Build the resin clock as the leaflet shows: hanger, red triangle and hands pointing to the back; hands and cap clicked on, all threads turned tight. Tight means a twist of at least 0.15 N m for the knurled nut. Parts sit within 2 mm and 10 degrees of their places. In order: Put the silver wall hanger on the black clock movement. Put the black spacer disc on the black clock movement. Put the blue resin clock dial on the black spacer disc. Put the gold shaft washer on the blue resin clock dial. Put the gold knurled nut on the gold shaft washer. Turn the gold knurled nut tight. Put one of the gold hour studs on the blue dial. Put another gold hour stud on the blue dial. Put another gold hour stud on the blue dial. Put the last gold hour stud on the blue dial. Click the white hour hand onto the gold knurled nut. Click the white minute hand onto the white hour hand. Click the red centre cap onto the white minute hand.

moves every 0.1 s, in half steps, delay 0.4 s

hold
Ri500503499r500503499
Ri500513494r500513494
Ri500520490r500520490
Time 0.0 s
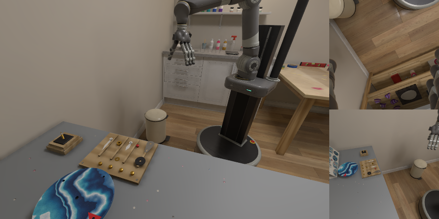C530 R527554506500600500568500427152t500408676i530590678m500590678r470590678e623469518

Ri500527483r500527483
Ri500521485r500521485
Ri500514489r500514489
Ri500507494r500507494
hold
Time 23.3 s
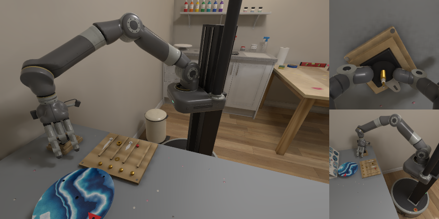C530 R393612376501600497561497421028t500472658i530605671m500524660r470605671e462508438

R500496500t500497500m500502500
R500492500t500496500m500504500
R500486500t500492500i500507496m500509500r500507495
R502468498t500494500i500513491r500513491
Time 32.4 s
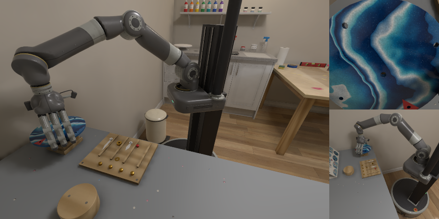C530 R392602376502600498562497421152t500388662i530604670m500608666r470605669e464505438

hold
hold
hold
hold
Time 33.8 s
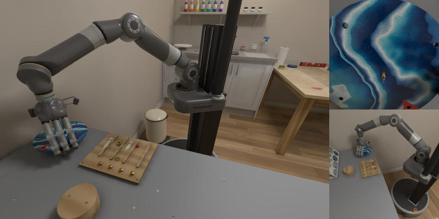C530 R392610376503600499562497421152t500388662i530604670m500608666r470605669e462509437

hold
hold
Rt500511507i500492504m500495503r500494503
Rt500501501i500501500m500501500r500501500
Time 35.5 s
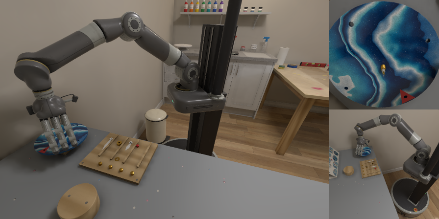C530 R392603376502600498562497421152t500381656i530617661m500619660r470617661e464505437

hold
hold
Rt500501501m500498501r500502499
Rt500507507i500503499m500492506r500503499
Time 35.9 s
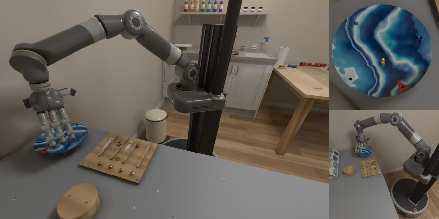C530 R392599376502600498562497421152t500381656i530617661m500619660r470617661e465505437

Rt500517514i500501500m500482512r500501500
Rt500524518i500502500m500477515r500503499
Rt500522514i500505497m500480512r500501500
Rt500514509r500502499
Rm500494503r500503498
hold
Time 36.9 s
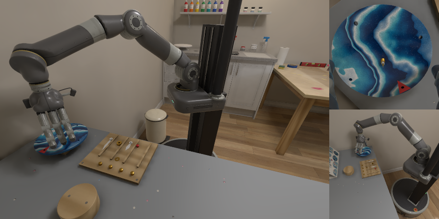C530 R392599376503600498562497421152t500406675i530625657m500591678r470624657e465505437

R560486473496550499500t500509499m500489500
R581490465496564499500t500508500m500489500e560448485
R591496463496572499500t500507500m500489500e578444471
R594498460494576499500t500507500m500489500e579448477
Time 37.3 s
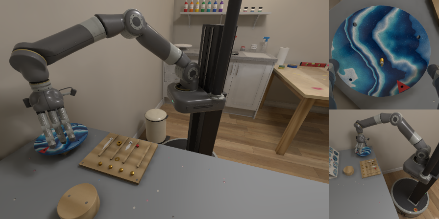C530 R394598375503600498557497418140t500417677i530625657m500580678r470625657e467502438

R590498461494574501500t500507500m500489500
R587500464494572501500t500507500m500489500
R587510464494568501500t500508500m500489500
R585524464496566501500t500509500m500488500
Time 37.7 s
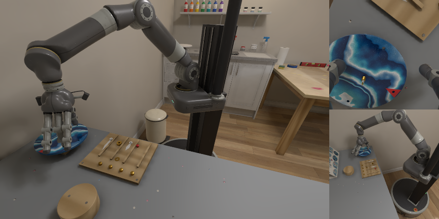C530 R412596367501600493510493401118t500426676i530625657m500567678r470625657e482490433

R581534465496564501500t500509499m500488495
R579546465496564503500t500509499m500488490
R575556468497560505500t500509500m500487483
R558548475497546505500t500509500m500489487
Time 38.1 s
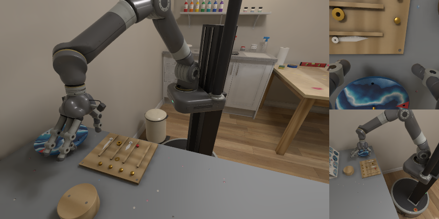C530 R431598359495599490457488410097t500434677i530625657m500554678r470625657e496484430

R536534485498528502500t500510499m500490492
R517516495500514500500t500511493m500490498
Rt500512488m500489500
Rt500512484m500495500
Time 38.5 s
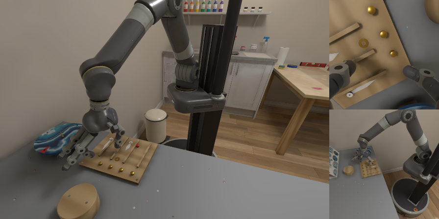C530 R448609352488599491422485440069t500444676i530625657m500536664r470625657e506484422

Rt500512488m500496500
Rt500509493
Rt500507498
Rt500505500
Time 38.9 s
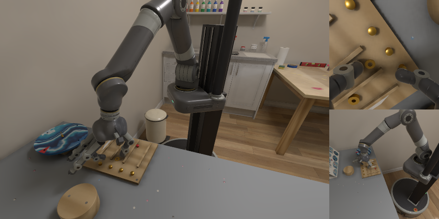C530 R451612350487599492416485448042t500458668i530625657m500524661r470625657e507485420

Rt500505501
Rt500503500m500498499
Rt500505499i500496504m500493497r500497502
Rt500501500i500500501m500499500r500499500
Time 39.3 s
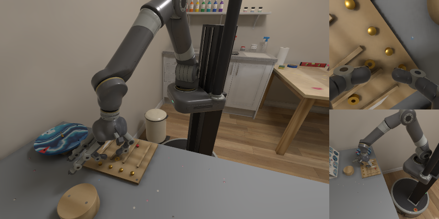C530 R451612350487599492416485448029t500470657i530625657m500521660r470625657e507485420

Rt500504499i500497502m500496498r500498502
Rt500502500i500501499m500504501r500502498
Ri500503497m500503501
R498502500498500502500i500505496
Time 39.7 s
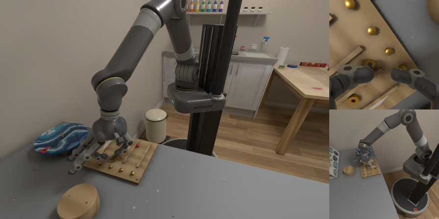C530 R451612350487599492416485448020t500474657i530624658m500518659r470623658e507485420

R498504498497500505500i500505496
R498510498497500505500i500503497r500503497
R498514500497500505500i500501499r500503497
R498518500497500505500r500503497
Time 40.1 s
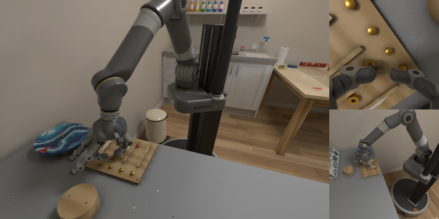C530 R451612350487599492416484448021t500476658i530622660m500520660r470621660e507485420

R498518500i500502498r500506494
R500516500r500507494
R500512500
Rr500504497
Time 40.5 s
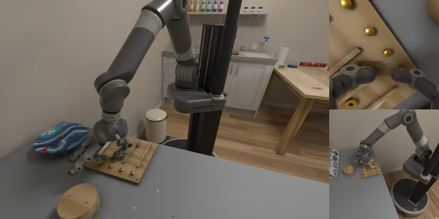C530 R451614350483598490417480448021t500476657i530623658m500520660r470618663e508485420

Rt500500501r500503497
hold
hold
R497504496
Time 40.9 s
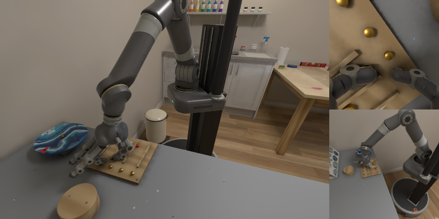C530 R450617350482598489417479448020t500477657i530623659m500521660r470623659e507486419

R495504495
R493504493t500499502
R493504493
hold
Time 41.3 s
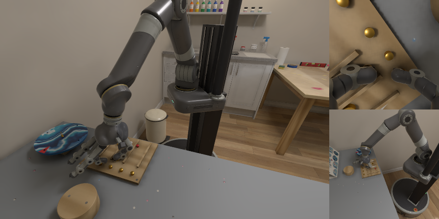C530 R450617350483598489417479448020t500477657i530623659m500521660r470625657e507486419

Rt500499502
hold
hold
R498496502t500498502
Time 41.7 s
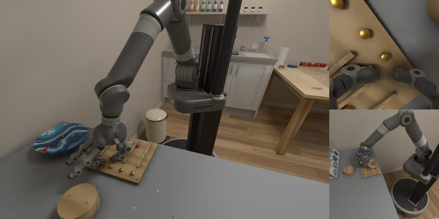C530 R449617348483598489417480448020t500477657i530623659m500521660r470625657e506487418

R500486502502498498500
R507468505506490491500
R512456510512484486500t500499500
R515470514515480481500t500500499
R516492511514480479500
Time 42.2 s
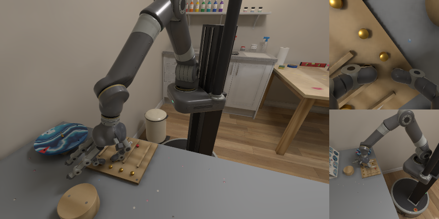C530 R449616349483598489417480447020t500477659i530623659m500521660r470625657e506486419

R511510506510486486500
R505516503505494493500
R502510502502498498500
hold
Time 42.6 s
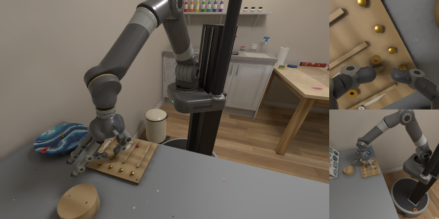C530 R453610351497600497424496435021t500476658i530623659m500521660r470625657e502486421

hold
hold
R500502502
R502506502
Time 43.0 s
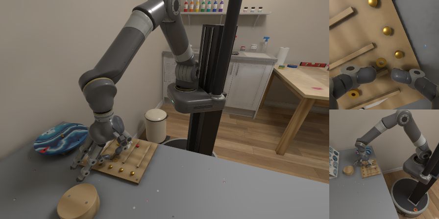C530 R453612352500600500426500433021t500476658i530623659m500521660r470625657e501488419

R502512502
R502518502
R500520502
R500520500
R500516500
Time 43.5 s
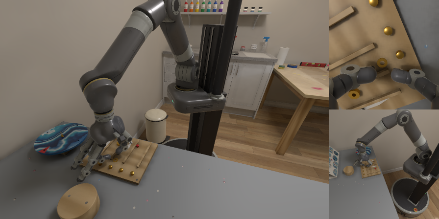C530 R454613352500600500426500433021t500476658i530623659m500521660r470625657e501488419

R500512500
hold
hold
Rt500504500i500502498m500496500
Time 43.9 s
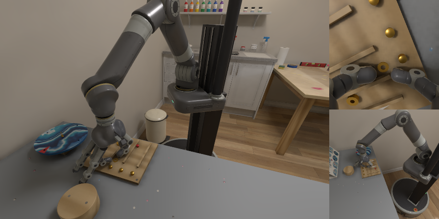C530 R454617352500600500426500433021t500476658i530623659m500521660r470625657e499490418

Rt500505500m500495500
Rm500495500
Rt500504500m500495500
Rt500503500m500495500
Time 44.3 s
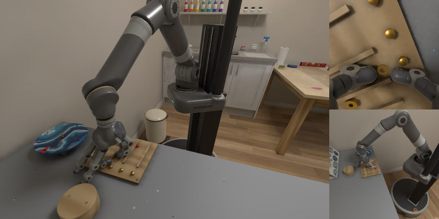C530 R454618352500600500426500433019t500477658i530623659m500520660r470625657e499490417

Rt500499499m500499499r500499501
R500502500502500500500t500500499i500499500m500497498r500494505
Rt500502499i500498502m500496498r500493506
Ri500498502r500492506
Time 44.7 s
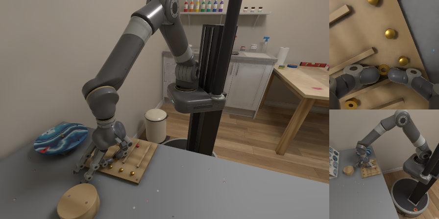C530 R454618352500600500426500433011t500481658i530622660m500516660r470625657e499490417

Ri500499500r500492506
hold
Ri500498501r500495503
R500496500i500494504r500497502
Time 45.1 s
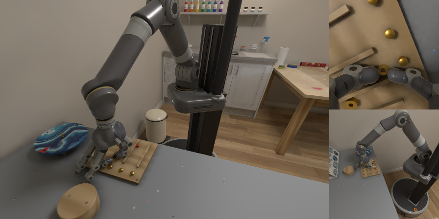C530 R454618352500600500426500433011t500481658i530618663m500515660r470618662e499490417

R498486500
R489468504
R476452511
R451442521
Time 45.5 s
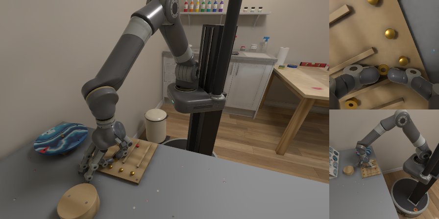C530 R454618352500600501426500433011t500481658i530615664m500515660r470611667e499490417

R428438529
R409448535500500498500
R397462539
R388478545
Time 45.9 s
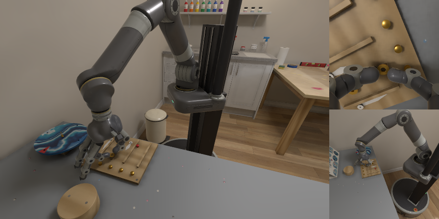C530 R448608354500600500426500433011t500481658i530611667m500515660r470611667e499487421

R386490545
R384498546500500498500
R384502546
R392504542
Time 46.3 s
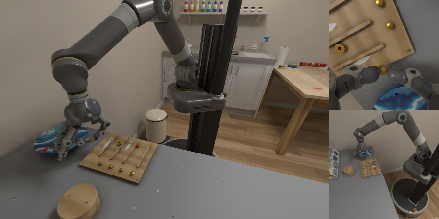C530 R426599363501600500426501433011t500481658i530611667m500515660r470611667e491489425

R407504537
R436506526
R462506515
R485502505
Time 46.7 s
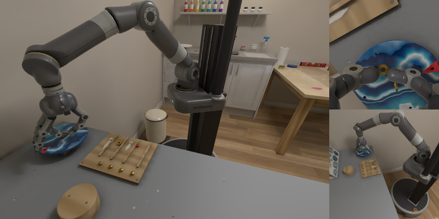C530 R401599373502600500426502433011t500481658i530611667m500515660r470611667e477499426

hold
hold
hold
hold
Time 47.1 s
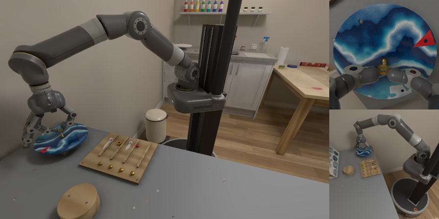C530 R391600377502600500426501433011t500481658i530611667m500515660r470611667e471505427

R500510500502500500500
R500522500502500498500
R500530500502500498500
R500532500
R500526500
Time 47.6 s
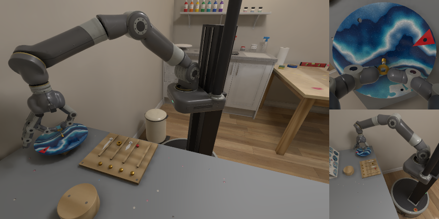C530 R391600376502600500426501433011t500481658i530611667m500515660r470611667e471505427

R500518500
R500508500
R500502500
hold
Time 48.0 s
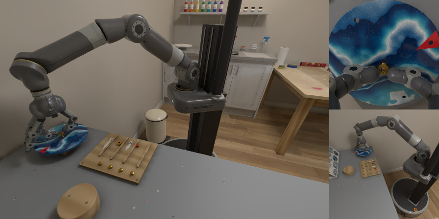C530 R391607376503600501426503433011t500481658i530611667m500515660r470611667e469508425

hold
Rt500501499m500498499
R500498500t500501500m500499500
R500496500t500498500m500502500
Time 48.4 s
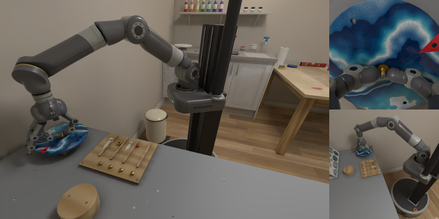C530 R391609376503600501426503433011t500481658i530611667m500515660r470611667e469508425

Rt500497500m500503500
R500494500t500495500i500501499m500506500r500501499
R500486500t500495500i500507495m500507500r500507495
R502468502i500510493r500510493
R510452500500498500500i500509493r500510493
R533448500500494500500i500507495r500507494
